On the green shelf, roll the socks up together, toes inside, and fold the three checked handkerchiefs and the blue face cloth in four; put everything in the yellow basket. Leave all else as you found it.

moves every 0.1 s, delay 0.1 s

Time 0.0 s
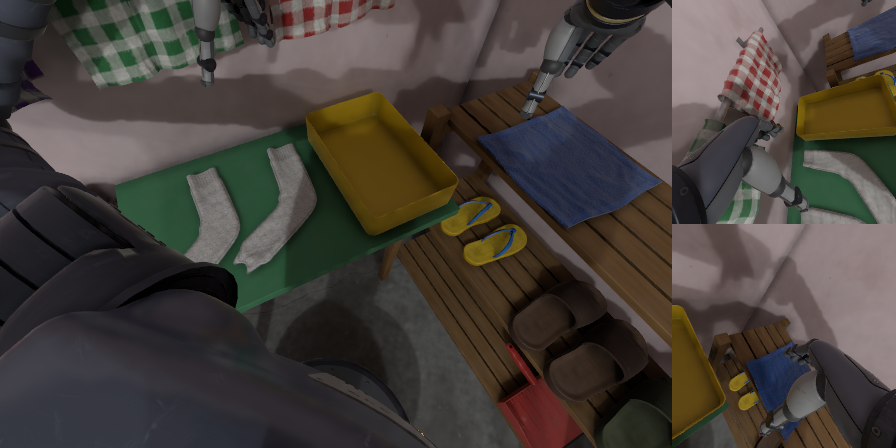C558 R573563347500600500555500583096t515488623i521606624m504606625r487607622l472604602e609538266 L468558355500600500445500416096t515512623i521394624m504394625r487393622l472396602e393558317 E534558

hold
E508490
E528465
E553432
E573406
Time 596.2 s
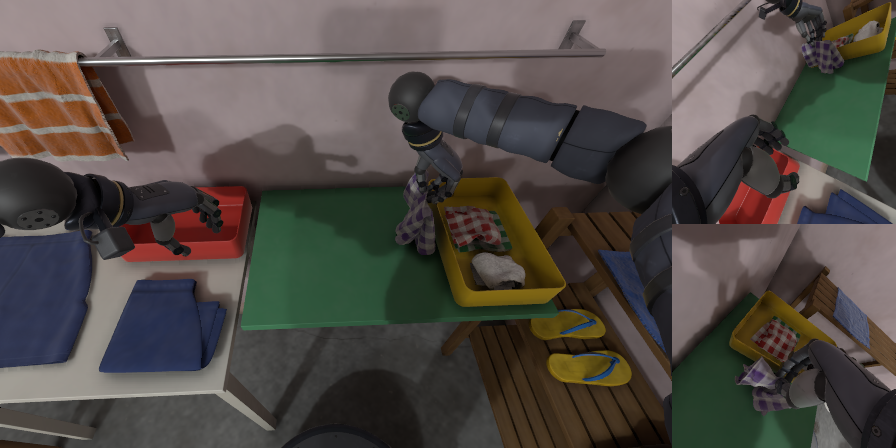C550 R547610368484599501599516500000t516544622i521558625m504558624r488553622l473555609e588550314 L445600327505600507441508420043t515482624i521424625m504424625r487424622l472421609e367544254 E500550

R469494489500498495500e472480507
R468496489499499496500e470478505
R468498489499499497500e471485504
R467499489500498498500e472494504
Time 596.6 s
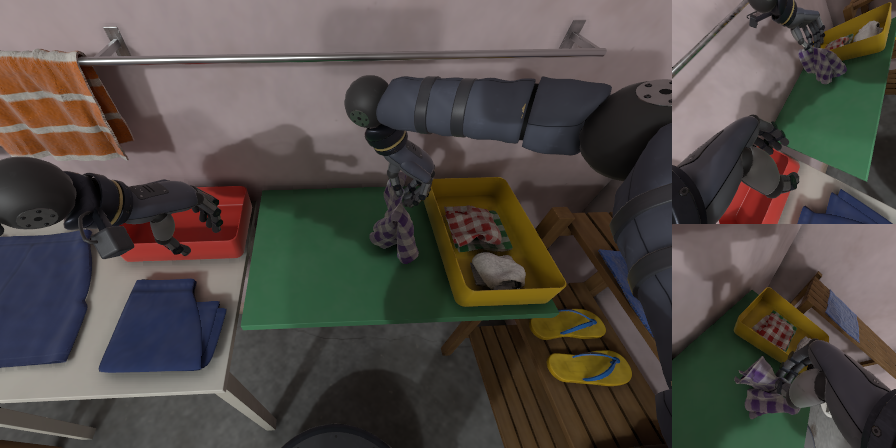C550 R534608363491600500600509502000t516544622i521558625m504558624r488553622l473555609e576540317 L445599327505600507441508420043t515482624i521424625m504424625r487424622l472421609e367544254 E500550

R467501489500498498500e472502504
R467501489e473504503
R467501489500499499500
R466501489500498498500
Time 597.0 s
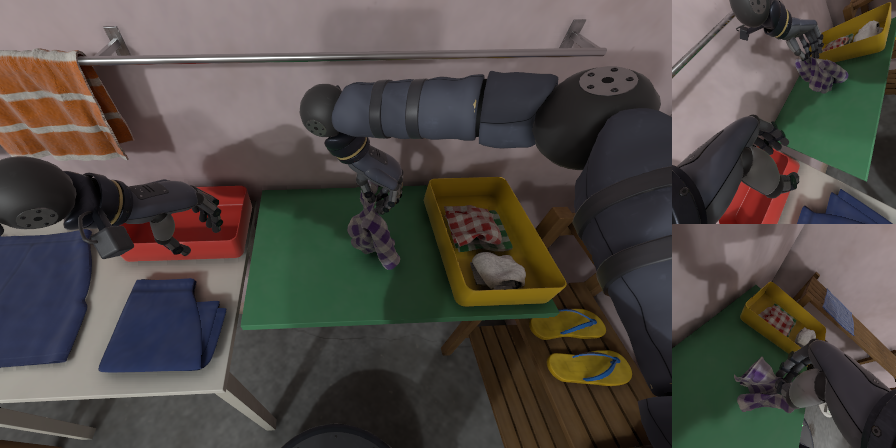C550 R519608358494600500600506504000t516544622i521558625m504558624r488553622l473555609e563540318 L445599327505600507441508420043t515482624i521424625m504424625r487424622l472421609e367544254 E500550

R466502488500498498500
R466502488e470512500
R467502489500499499500e472519499
R469503490500498498500
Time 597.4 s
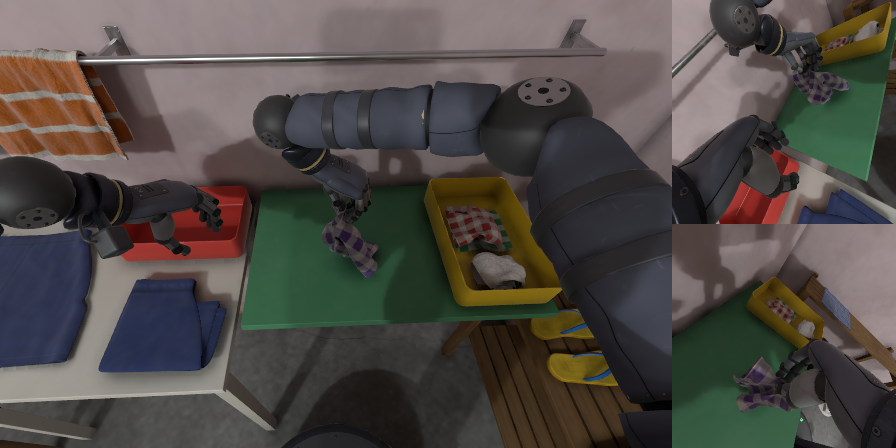C550 R504608353497600500600503507000t516544622i521558625m504558624r488553622l473555609e550543318 L445599327505600507441508420043t515482624i521424625m504424625r487424622l472421609e367544254 E500550

R471505490
R475507490501499501500
R480511491500499503500
R487514493500499506500
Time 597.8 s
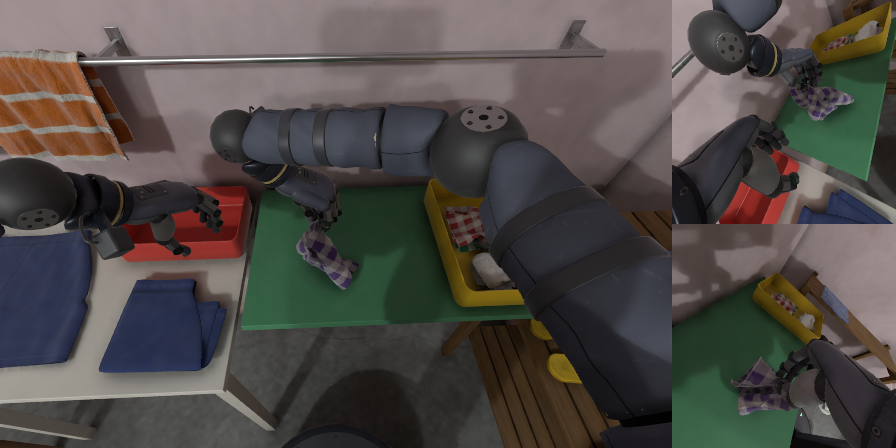C550 R491611348498600500600502509000t516544622i521558625m504558624r488553622l473555609e539548316 L445600327505600507441508420043t515482624i521424625m504424625r487424622l472421609e367544254 E500550

R494515494500500507500
R501515496499500507500e514518503
R506515498499500507500
R510515499499500507500
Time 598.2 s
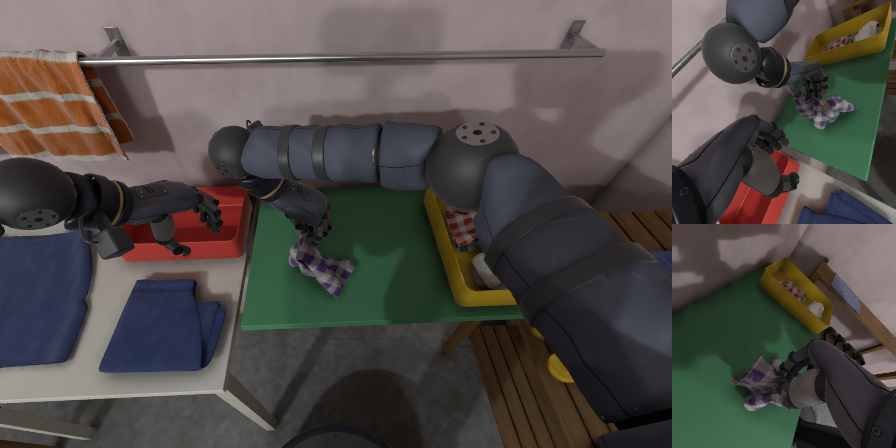C550 R487617345489599499599511509000t516544622i521558625m504558624r488553622l473555609e540554317 L445599327505600507441508420043t515482624i521424625m504424625r487424622l472421609e367544254 E500550

R512514500500500507500
R514514501500500507500e524503503
R515513500499500506500e523503502
R515513500499500506500e523505501
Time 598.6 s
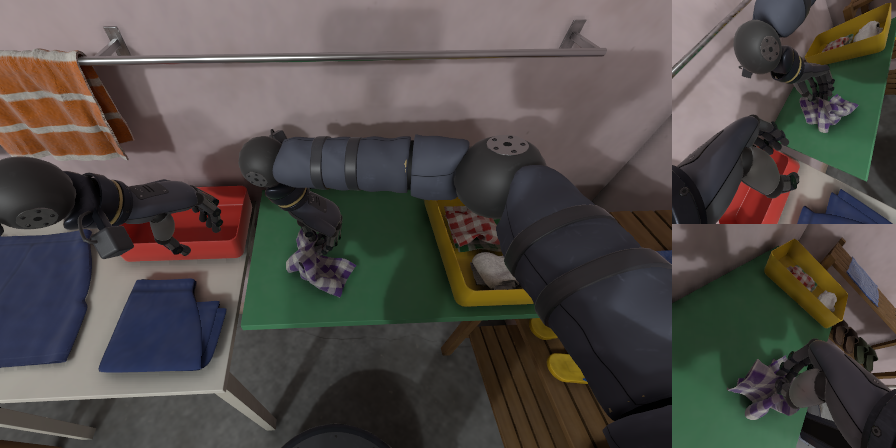C550 R492624345479598499597521509000t516544622i521558625m504558624r488553622l473555609e551558318 L445599327505600507441509420043t515482624i521424625m504424625r487424622l472421609e367544254 E500550

R514513501499500506500
R515513501499500506500
R515512501500500505500
R515512501500500505500e522512497
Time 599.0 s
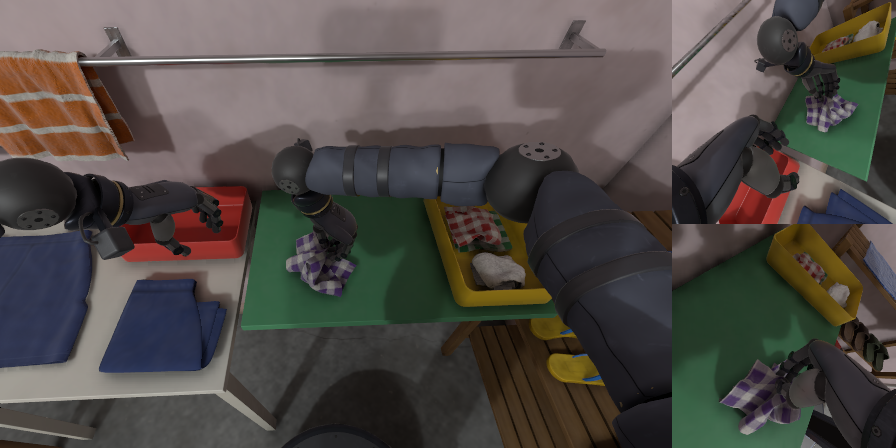C550 R498630346470595497595530509000t516544622i521558625m504558624r488553622l473555609e561561318 L445600327505600507441508420043t515482624i521424625m504424625r487424622l472421609e367544254 E500550

R515512501499500505500
R515512501499500505500
R516511500500500505500
R516511500500500504500
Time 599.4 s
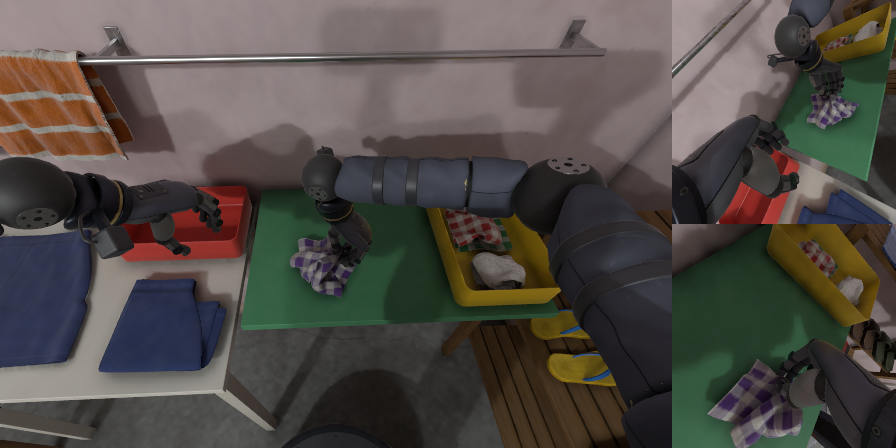C550 R504635346463593496592538509000t516544622i521558625m504558624r488553622l473555609e571565317 L445599327505600507441508420043t515482624i521424625m504424625r487424622l472421609e367544254 E500550

R517510501500500503500
R517508501
R517507500500500501500
R517506500500500501500
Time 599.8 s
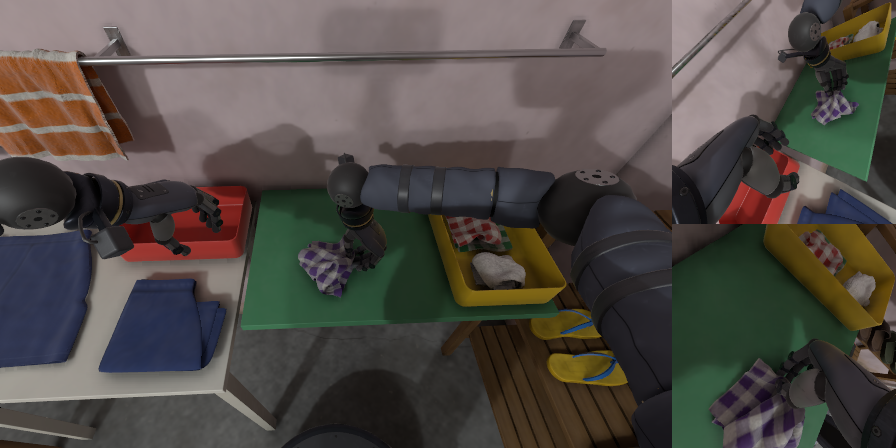C550 R511639346458591497590542509000t516544622i521558625m504558624r488553622l473555609e579567315 L445599327505600507441508420043t515482624i521424625m504424625r487424622l472421609e367544254 E500550

R517505501
R517504501
R516503501500500498500
R513501501
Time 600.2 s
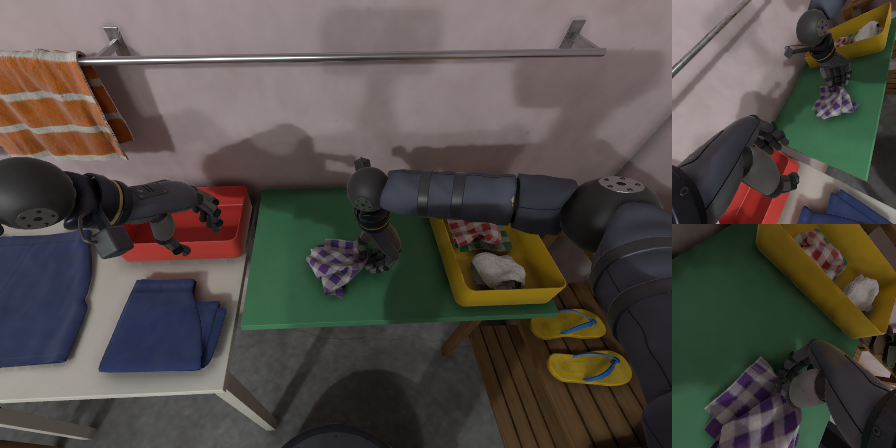C550 R519641347457590497590543509000t516544622i521558625m504558624r488553622l473555609e586568312 L445599327505600507441508420043t515482624i521424625m504424625r487424622l472421609e367544254 E500550

R509500500500500498500
hold
R501500500
hold
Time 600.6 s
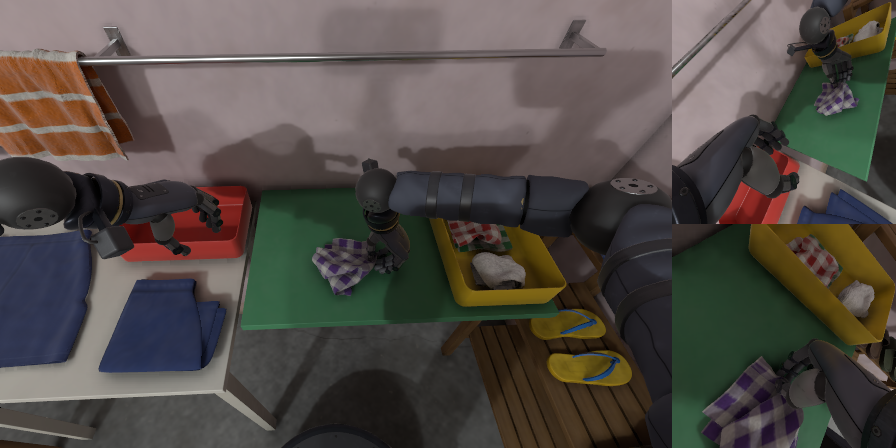C550 R523642347460592497591540509000t516544622i521558625m504558624r488553622l473555609e588568312 L445599327505600507441508420043t515482624i521424625m504424625r487424622l472421609e367544254 E500550

hold
R501500500500500499500
R502499501500500498500
R502499501500500496500t500504499i500494499m500498500r500501500l500502500
R503499501500500495500t499495501i500499500m500502500r500506500l500506500e493494504
R503499500500500494500t499489503i500503501m500504501r500508500
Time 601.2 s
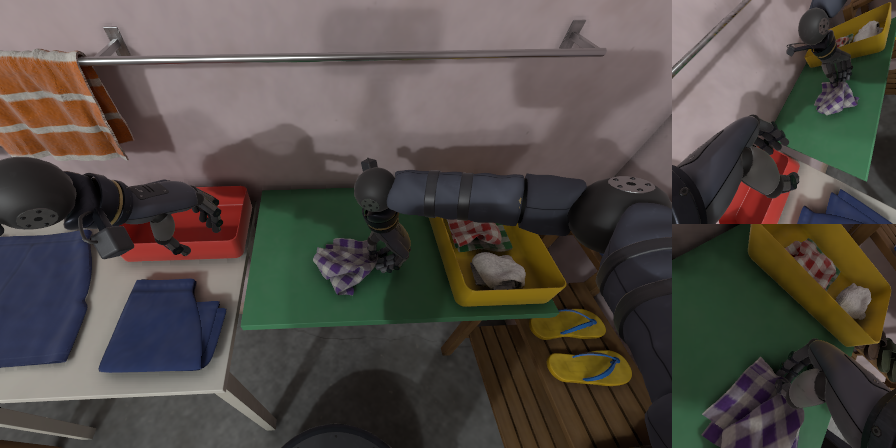C550 R524642347463593497592537509000t516544622i521558625m504558624r488554622l473556609e587568312 L445599327505600507441508420043t515482624i521424625m504424625r487424622l472421609e367544254 E500550

R503498500501500494500t499488502i500505500m500505500r500508500l500507500
R503498501501500494500t499489502i500507501m500505501r500507500l500507500
R503499501500500494500t500495500i500504500r500503500l500505500
R503499500500500494500t500495500i500505500m500505500r500505500l500506500
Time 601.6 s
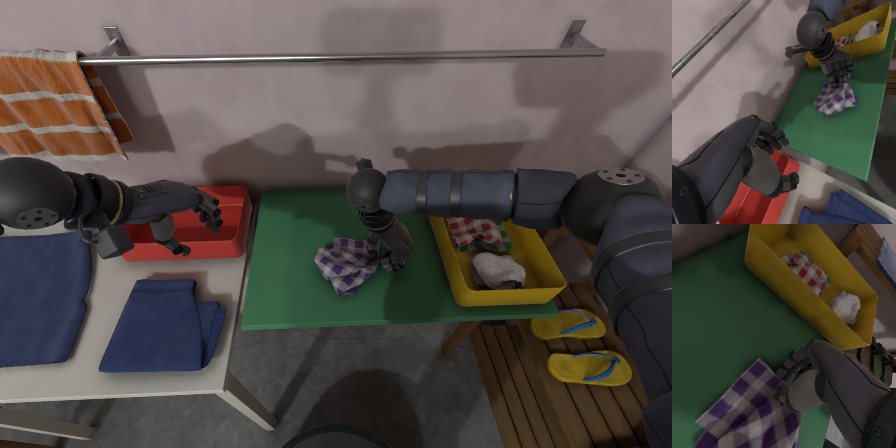C550 R526641348471596498595529509015t515532624i521562625m504562625r488563622l473564609e584566314 L445599327505600507441508420043t515482624i521424625m504424625r487424622l472421609e367544254 E500550

R503498500501500494500t500497500i500503500m500503500r500503500l500503500
R503497500501500494500t500494500i500506500m500506500r500506500l500505500
R502497500500500494500t500496500i500503500m500503500r500503500
R502497500500500493500t500494500i500506500m500506500r500506500l500506500
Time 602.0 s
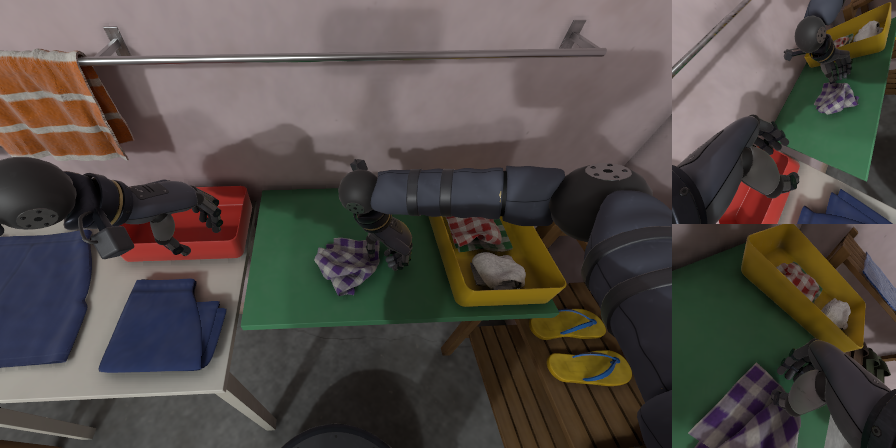C550 R527641348480598498598520509025t515527624i521567626m504567625r488568622l473570609e581565315 L445599327505600507441508420043t515482624i521424625m504424625r487424622l472421609e367544254 E500550

R502496501501500493500t500497500i500503500m500503500r500503500l500503500
R501494501501500495500t500495500i500505500m500505500r500505500l500504500
R501492501500500495500
R501490501500500496500l499503500
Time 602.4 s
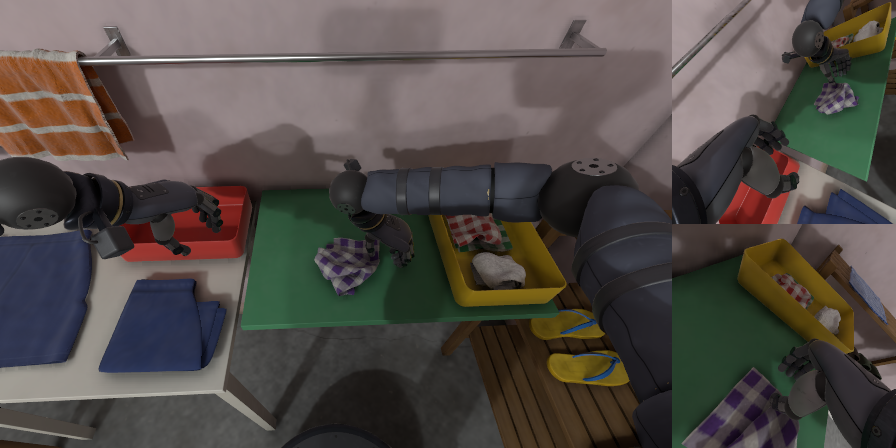C550 R528639348490599499599510509036t515522624i521572625m504573625r488573622l473575609e577564316 L445599327505600507441508420043t515482624i521424625m504424625r487424622l472421609e367544254 E500550

R501488502500500497500t500498500i500501500r500501500
R500486505500500497500i500501500
R499485507500500497500
R499484509500500498500e493487503
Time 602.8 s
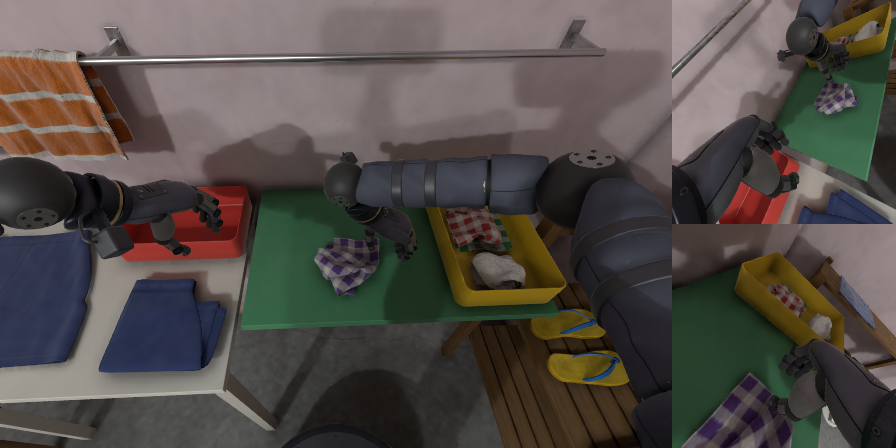C550 R529633350495600499599505509041t515519624i521575626m504575625r488575622l472578609e575561317 L445599327505600507441508420043t515482624i521424625m504424625r487424622l472421609e367544254 E500550

R499484511500500498500e492483503
R499483513e491479503
R499483513501500499500
R500486511501500499500
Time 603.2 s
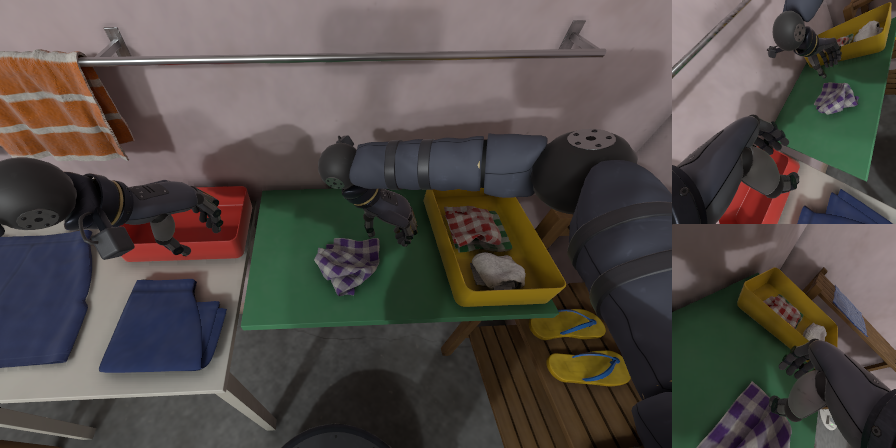C550 R528627354498600499600502509042t515518624i521575626m504575625r488576622l472578609e571554318 L445600327505600507441508420043t515482624i521424625m504424625r487424622l472421609e367544254 E500550

R500491508500500499500
R500495504
hold
R500500500
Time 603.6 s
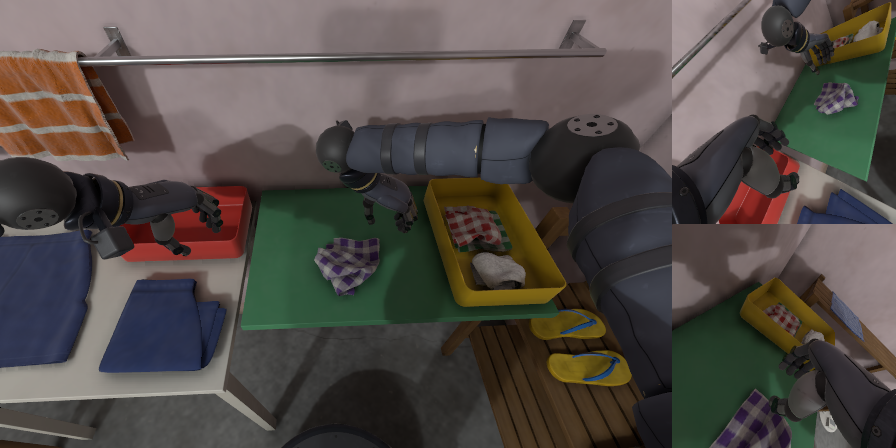C550 R528622358500600500600501509042t515518624i521575626m504575625r488576622l472578609e570551318 L445599327505600507441508420043t515482624i521424625m504424625r487424622l472421609e367544254 E500550

hold
R499501500
R495504500500501500500
R491507500500502499500
R485510501500503499500
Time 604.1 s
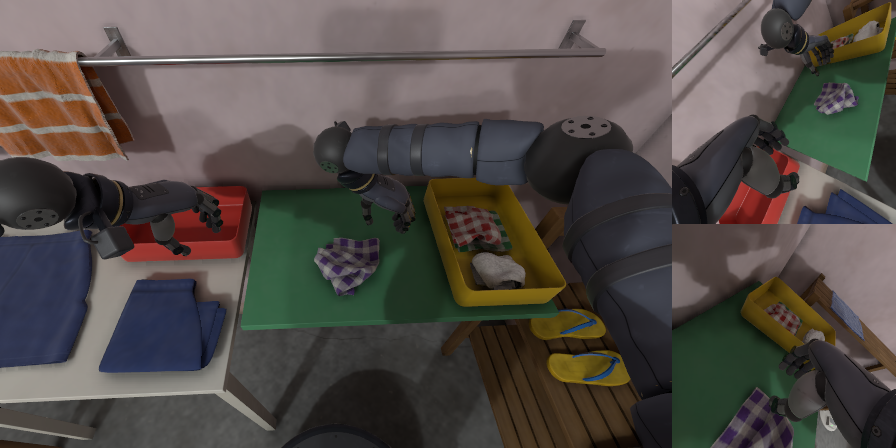C550 R527623358500600500600500508042t515518624i521575626m504575625r488576622l472578609e568552319 L445599327505600507441508420043t515482624i521424625m504424625r487424622l472421609e366544254 E500550

R480514502500504499500t500502500i500499500l500499500
R478516502501504499500t500501500
R479516502501504499500
R480516501500504500500
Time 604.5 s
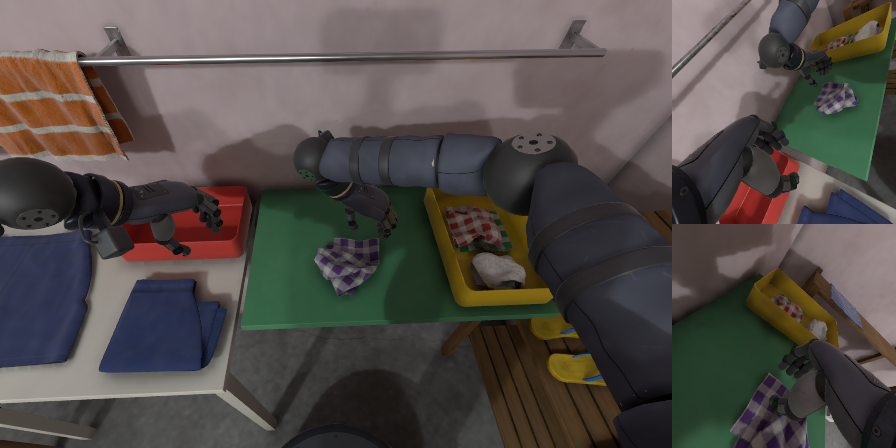C550 R518629359501600500600499503040t515519624i521575626m504575625r488576622l472577609e558557319 L445599327505600507441508420043t515482624i521424625m504424625r487424622l472421609e367544254 E500550

R482517501500503500500
R485520501e479520495
R489522500e485522494
R493518500e489518495
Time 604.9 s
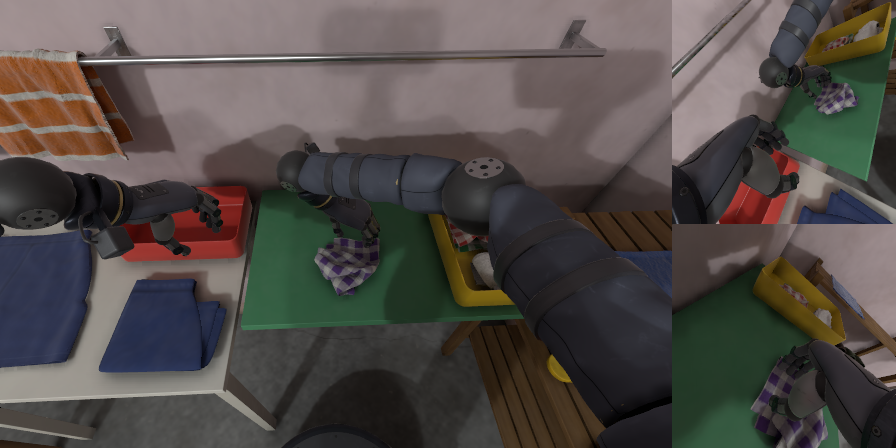C550 R511638359502600499600498499040t515519624i521574625m504575625r488576622l472577609e547565317 L445599327505600507441508420043t515482624i521424625m504424625r487424622l472421609e367544254 E500550

R496513500e493513496
R498508499e498508497
hold
hold
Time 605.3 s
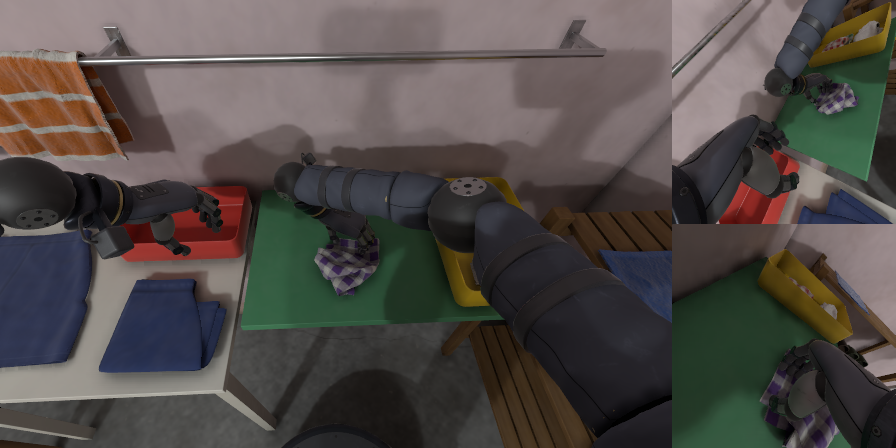C550 R509643359502600500600498499040t515519624i521574625m504575625r488576622l472577609e544571315 L445599327505600507441508420043t515482624i521424625m504424625r487424622l472421609e367544254 E500550

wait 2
R501503500
R501505500500501499500
R500504500
R500502500500500500500
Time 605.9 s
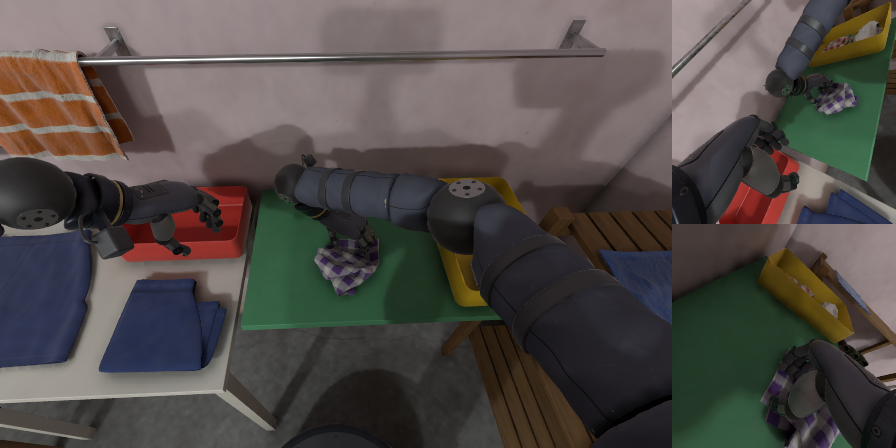C550 R509644359502600500600498499040t515519624i521574625m504575625r488576622l472577609e543571315 L445599327505600507441508420043t515482624i521424625m504424625r487424622l472421609e367544254 E500550

hold
Rt501499500
R501503500
hold
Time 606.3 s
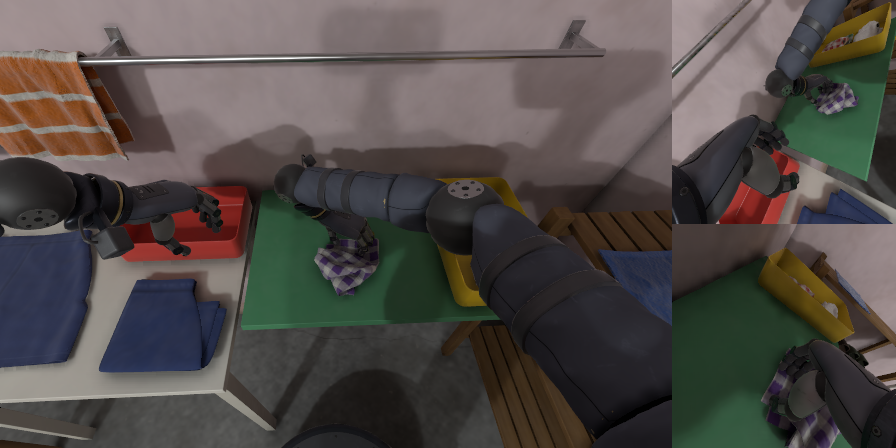C550 R509644359502600500600498499040t514520624i521574625m504575625r488576622l472577609e543572315 L445599327505600507441508420043t515482624i521424625m504424625r487424622l472421609e367544254 E500550

Rt501499501
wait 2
Rt501503500i500498500m500499500r500493500l500494500
R501503500500500499500t501511498i500493499m500497499
R502503500500500498500t502518496i499490498m500495499
Rt502520495i499490498m500494499r500497500l500497500
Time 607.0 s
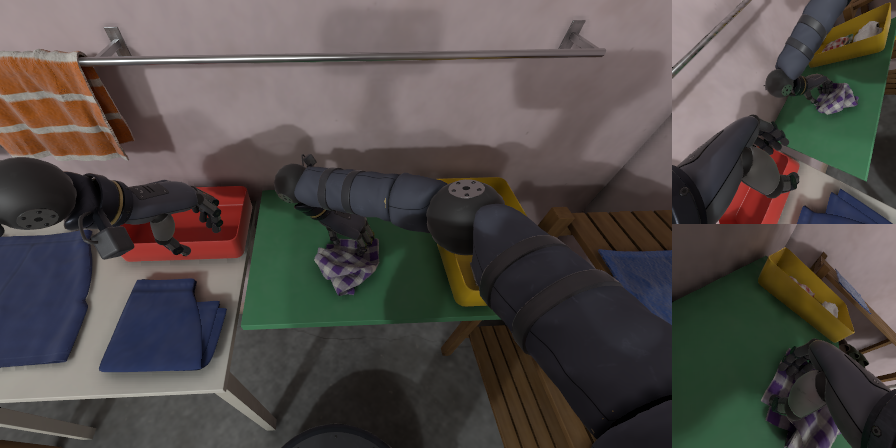C550 R509644360502600500600498499036t515522624i521572625m504574625r488570622l472572609e544572315 L445599327505600507441509420043t515482624i521424625m504424625r487424622l472421609e367544254 E500550

R503502500499500498500t501514496i500492498m500494499r500497500l500497500
R503501499499500498500t501508498i500494499m500495499r500496500l500496500
R502501499500500498500t500505500i500495500m500496500r500496500l500496500
R502501500t500504500i500496500m500496500r500496500l500496500
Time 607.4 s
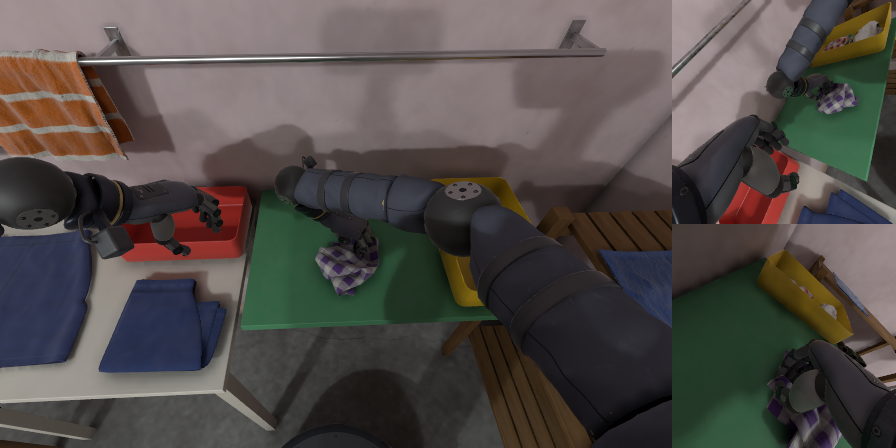C550 R510644359505600499600495499008t517541619i521561623m504567623r488566622l472568609e543572314 L445599327505600507441508420043t515482624i521424625m504424625r487424622l472421609e367544254 E500550

R502501500500500498500t500504499i500496499m500496500r500496500l500496500
R502502500500500498500t500504499i500496499m500496500r500496500l500496500
R502502500500500498500t500505499i500496499m500496500r500496500l500496500
R503502500500500497500i500496499
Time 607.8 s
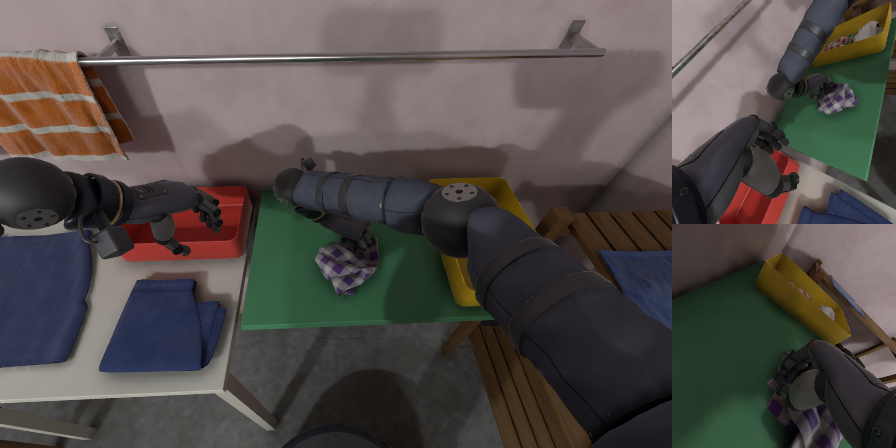C550 R511645359507600500600493499001t517544620i521558623m504562623r488561622l472563609e542572314 L445599327505600507441509420043t515482624i521424625m504424625r487424622l472421609e367544254 E500550

R503502500500500496500t500506498i500495499m500497500r500498500l500498500
R502502500500500496500i500494499r500498500l500498500
R502503500500500497500t500507498m500497500r500498500l500498500
R503503500500500497500i500493498r500498500l500498500
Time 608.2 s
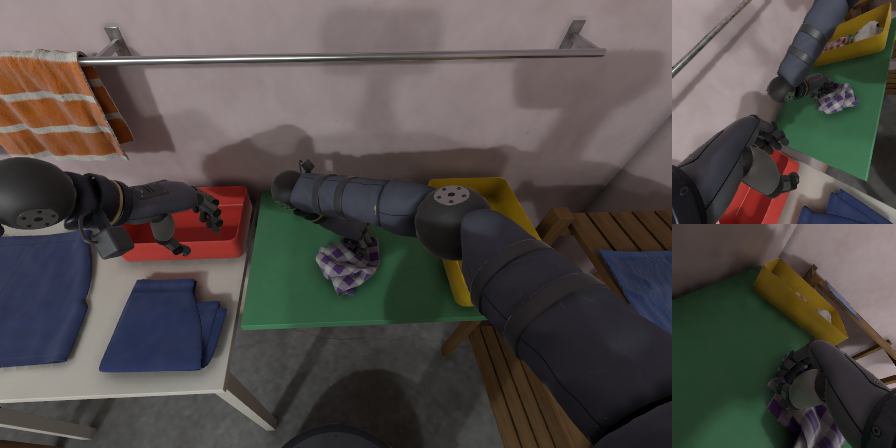C550 R512645359513599500599487499000t517544621i521557624m504560624r488558622l472560609e539573313 L445599327505600507441509420043t515482624i521424625m504424625r487424622l472421609e367544254 E500550

R503503500500500497500t500508497m501497499r500498500l500498500
R502503500499500497500t500509497i499492498m501496499r500498500l500498500
R502504500
Rm500496499
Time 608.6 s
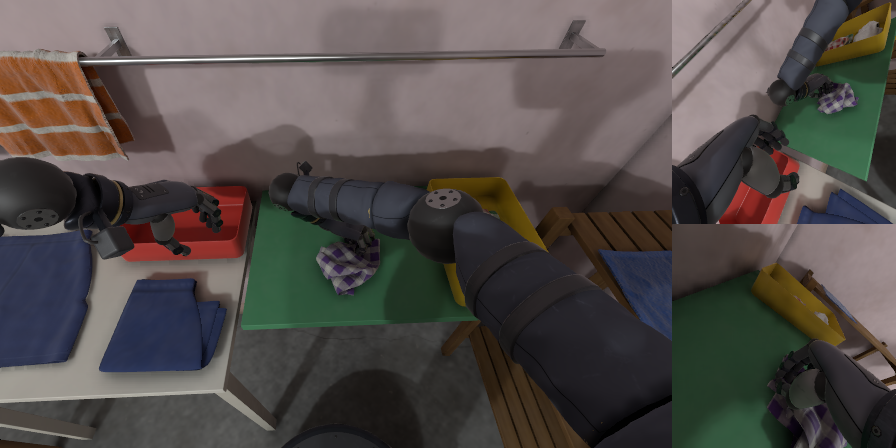C550 R513644359517599500598483499000t517544621i521558624m504559624r488556622l472558609e537573313 L445599327505600507441509420043t515482624i521424625m504424625r487424622l472421609e367544254 E500550

Rt500510496i500491497m500496499r500499500l500498500
R502503500i500490497m500495499
Rr500499500
R502504500r500499500
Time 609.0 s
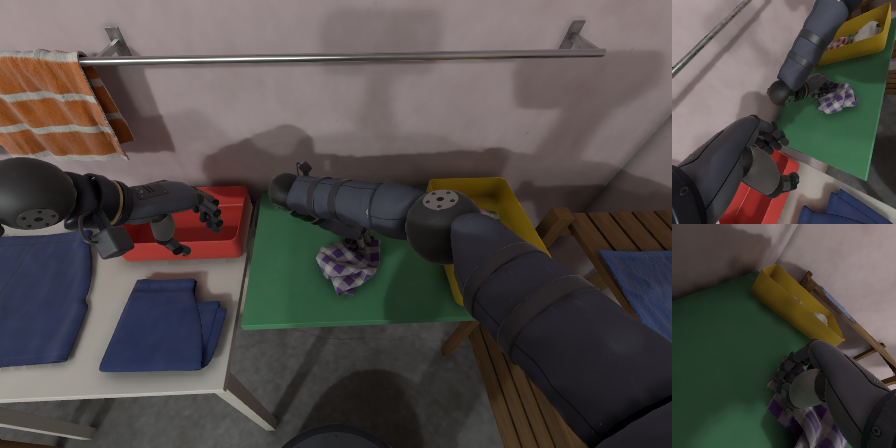C550 R513644359518598500598482499000t517544621i521557625m504558625r488554622l472556610e537574313 L445599327505600507441509420043t515482624i521424625m504424625r487424622l472421609e367544254 E500550

Rm500495498r500498500l500499500
Rt500511495i499490496
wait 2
R503501500500500501500
R505497500500500503500
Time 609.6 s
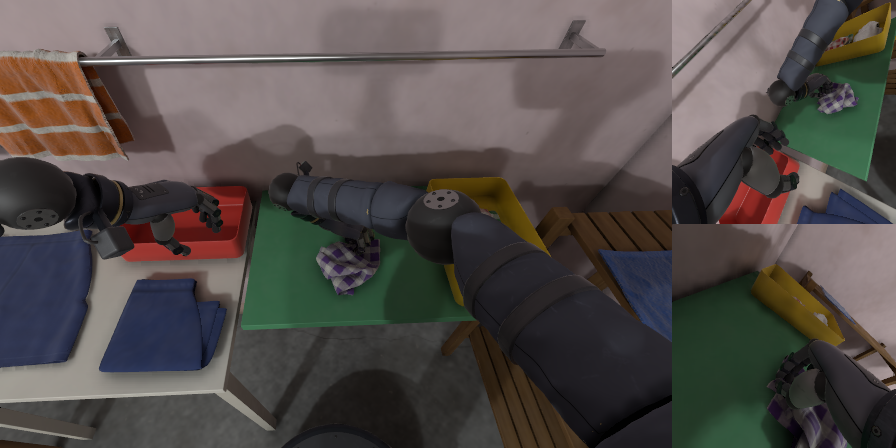C550 R513644359518598500598482499000t517544621i520557625m504558625r488552622l472555609e537574313 L445599327505600507441509420043t515482624i521424625m504424625r487424622l472421609e367544254 E500550

R507491501500500505500e522499506
R507485502500500506500
R508483502500500507500
R509484502500500507500
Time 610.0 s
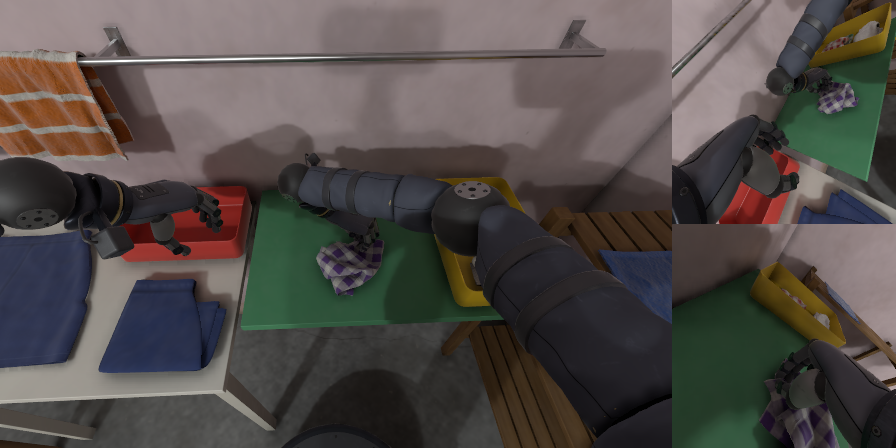C550 R516640360510600500600490499000t517543621i520557625m504557625r488552622l473555609e545572315 L445599327505600507441508420043t515482624i521424625m504424625r487424622l472421609e367544254 E500550

R510486503500500507500e524487506
R511488503500500507500
R512488503500499507500
R514489503500499507500
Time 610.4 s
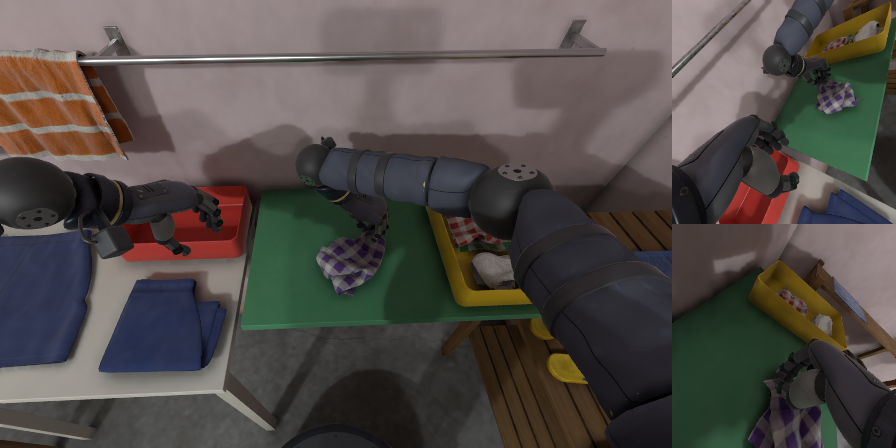C550 R520634361499600500600501499000t517543621i520557625m504557625r488552622l473555609e557567317 L445599327505600507441508420043t515482624i521424625m504424625r487424622l472421609e367544254 E500550

R514489504500499507500
R514490504499499507500
R515491503499499507500
R515492503500498507500
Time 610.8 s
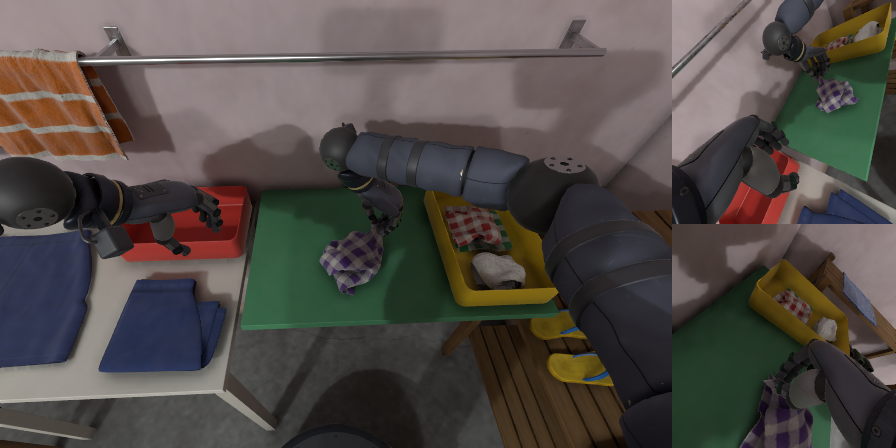C550 R526629363488599499599512501000t517543621i520557625m504557625r488552622l473555609e568564317 L445599327505600507441509420043t515482624i521424625m504424625r487424622l472421609e367544254 E500550

R516493504500498507500
R517495504500499508500
R517497504500499508500
R518498504500499508500
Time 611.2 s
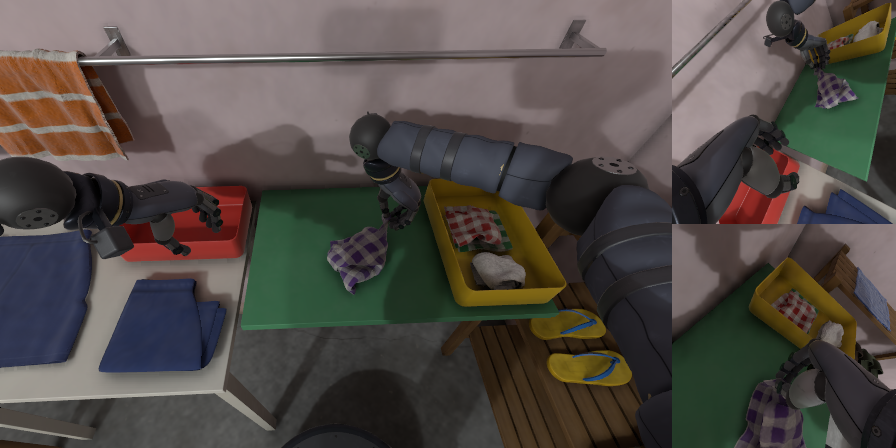C550 R532626365477597499597523503000t517543621i520557625m504557625r488552622l473555609e579563316 L445599327505600507441509420043t515482624i521424625m504424625r487424622l472421609e367544254 E500550

R517498504500499508500
R517499504500499508500e521497493
R514499503499499506500
R510499502500499504500
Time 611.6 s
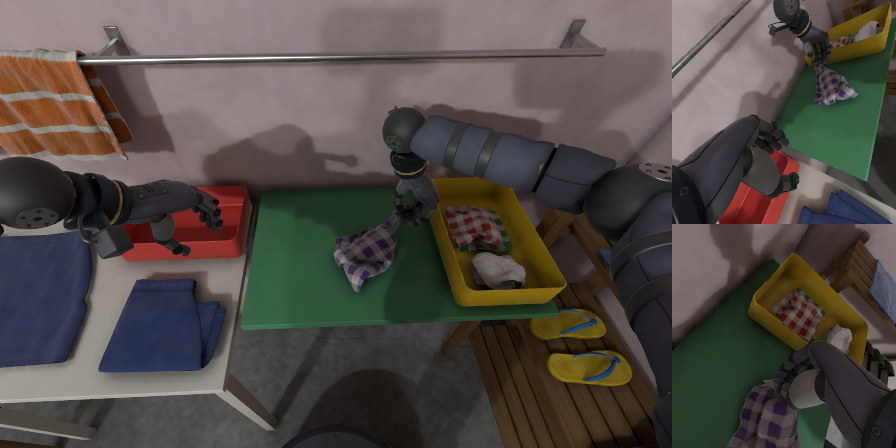C550 R539625366465594498594535505000t517543621i520557625m504557625r488552622l473555609e589563312 L445599327505600507441508420043t515482624i521424625m504424625r487424622l472421609e367544254 E500550

R505500501
R502500500500500501500
hold
R500500500
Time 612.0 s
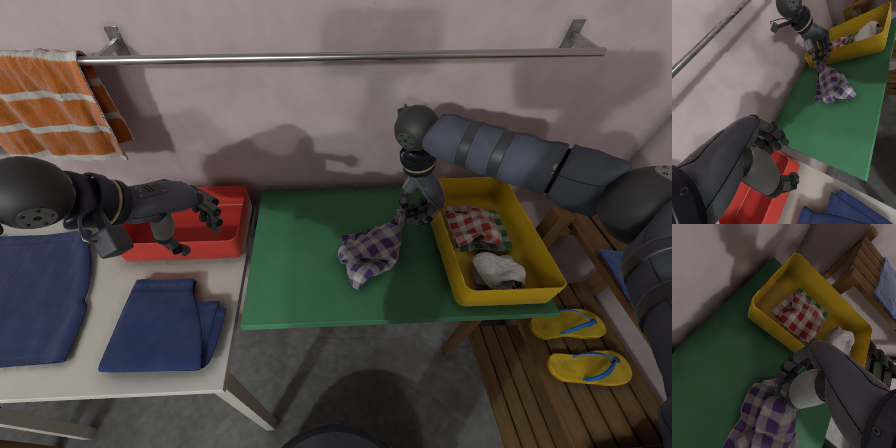C550 R541625367463593498593538505000t517543621i520557625m504557625r488552622l473555609e593563311 L445599327505600507441508420043t515482624i521424625m504424625r487424622l472421609e367544254 E500550

hold
L501500501
R501500500 L506503504500503500500
R502500500500500502500 L513506509500507500500t501499500l500501500
R503501501500500503500 L522510515499510501500i500501500m500501500
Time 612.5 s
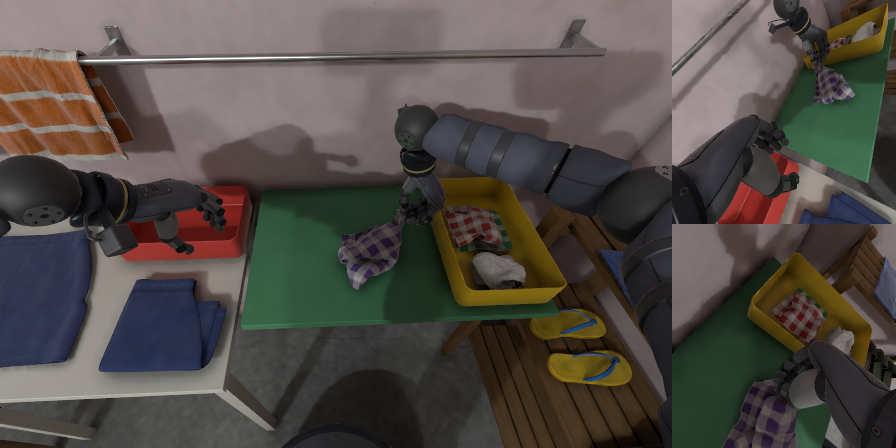C550 R541625367462593498592538505000t517543621i520557625m504557625r488552622l473555609e593563311 L447600329505600507438508422043t515482624i521424625m504424625r487424622l472421609e367544256 E500550

R503502501500500503500 L528513519499512501500t500499500i499500500m500501500r500501500
R504502501499500504500 L530514521500514500500t500495500i500502500l500501500
R504501500499499504500 L530514520500514500500t500500501i500499500l500501500
R503500500500499504500 L530514520500514501500t500496500i500503500m500501500e525496540
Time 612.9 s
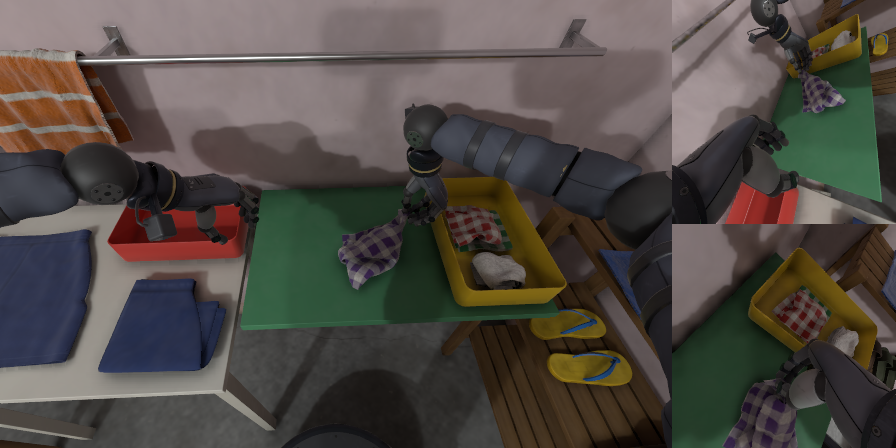C550 R542626367457590497590543505000t517543621i520557625m504557625r488552622l473555609e595563310 L459606337505600504424507436040t515480624i521425625m504425625r487425622l473422609e373541272 E500550

R503501500500500504500 L529514520500514501500t500501500i500501500m500502500r500501500l500501500e527498538
R504501500500500504500 L529513520500514500500
R503501500500500504500 L529514519500514500500
R502500500 L529515517500513501500
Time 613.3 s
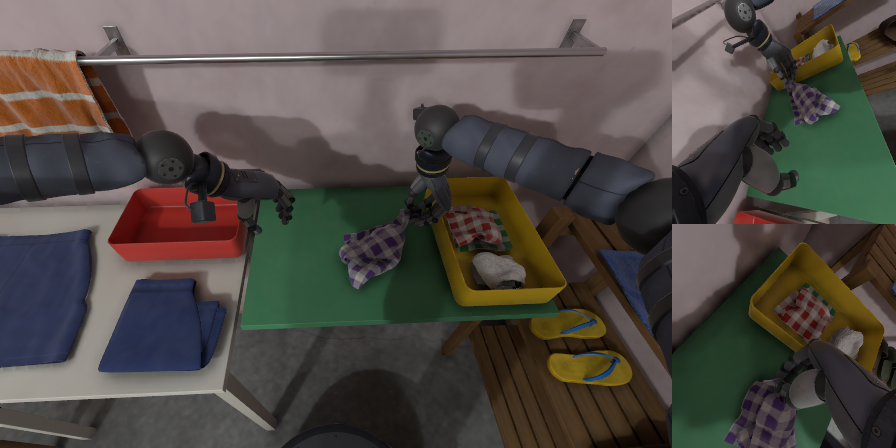C550 R544626367452588497587548505000t517543621i520557625m504557625r488552622l473555609e598564308 L472612346505600502412505454039t515480624i521426625m504426625r487425622l473423609e385541289 E500550

R501500500500500501500 L529515515500511501500
L529515514500510500500
L529515513500509500500
L529516512500509501500e529513519
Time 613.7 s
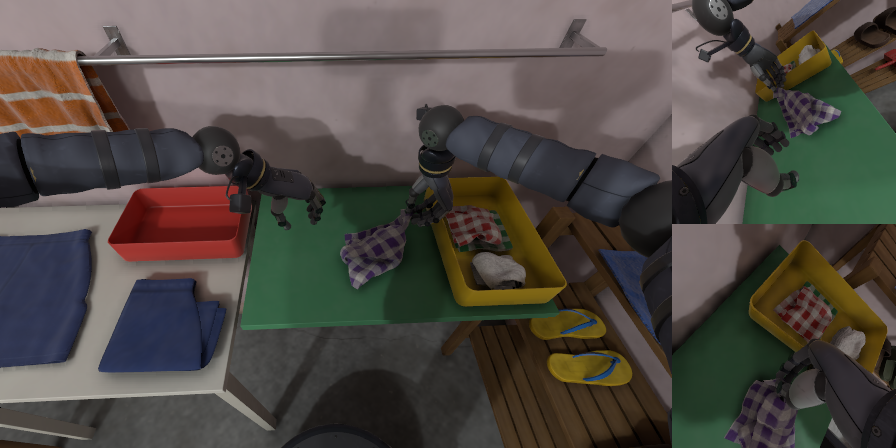C550 R544626367450587497587550505000t516543621i520557625m504557625r488552622l473555609e599565307 L485619353504600501405504470039t515480624i521426625m504427625r487426622l473423609e397548301 E500550

L529516512500509501500e533513519
L529516513501509501500
L529516512501509500500
L528516511500509500500
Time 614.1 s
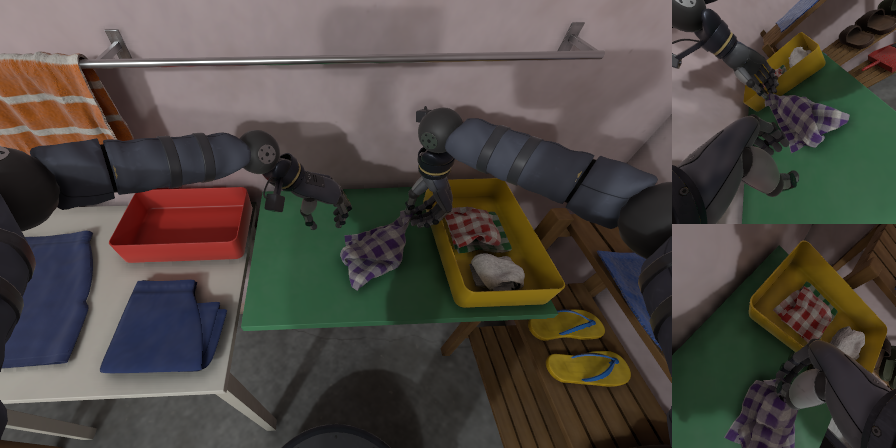C550 R544627367450587497587550505000t516543621i520557625m504557625r488552622l473555609e599565307 L498627359503600500401503483039t515480624i521426625m504427625r487426622l473423609e411556310 E500550

L526516511500508501500
L523517510500507501500
L520518508500506500500
L516518505501504500500
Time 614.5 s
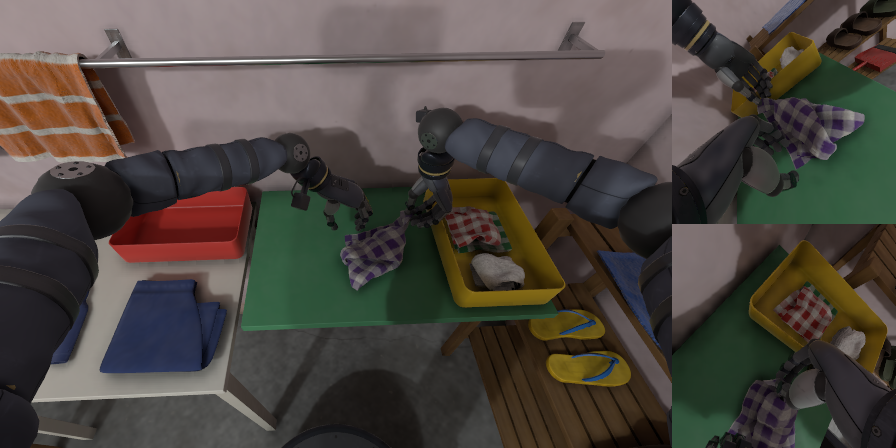C550 R544627367450587497587550505000t516543621i520557625m504557625r488552622l473555609e599565307 L509635363502600499400502495039t515480624i521426625m504427625r487426622l473423609e426565314 E500550

L511519502
L506516501e510507501
L503511501
L501505500
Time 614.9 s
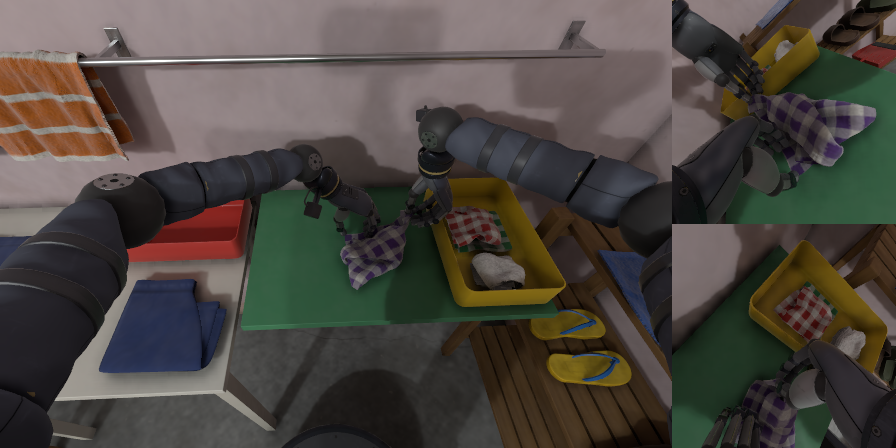C550 R544626367450587497587550505000t516543621i520557625m504557625r488552622l473555609e599564307 L513642365502600500400502498039t515480624i521426625m504427625r487426622l473423609e435570314 E500550

L501501500
hold
hold
L503501501500498500500
L506501503500496500500
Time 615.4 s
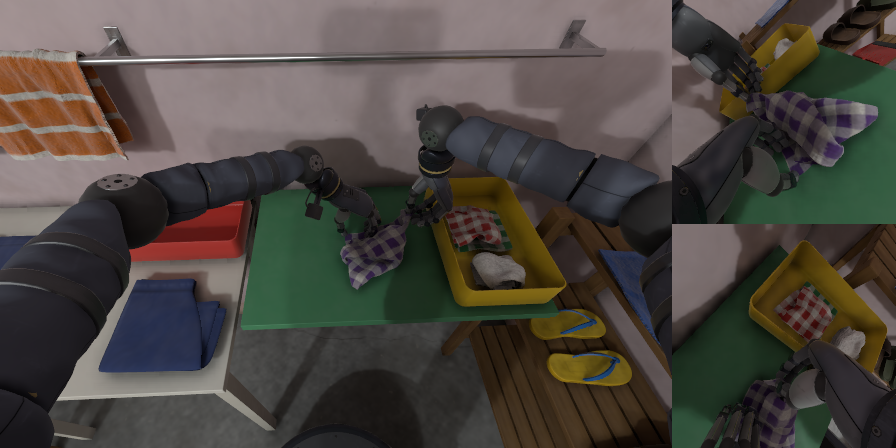C550 R544626367450587497587550505000t516543621i520557625m504557625r488552622l473555609e599565307 L514642365502600500400502498039t515480624i521426625m504427625r487426622l473423609e436570315 E500550

L504501502500497500500
hold
hold
hold
